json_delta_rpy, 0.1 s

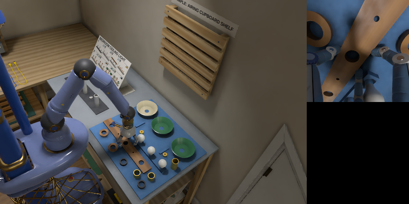R 397 -162 24, -1 0 -100, 100 3 0, 64, tips 0 -47 146, 31 20 146, -30 20 146. Base. Camera -52 -881 1200, 46 54 -70, 81 -58 8

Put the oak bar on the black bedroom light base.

{"arm": {"position": {"x": 0.0, "y": 0.0, "z": 4.3}, "grip": 0.34}}
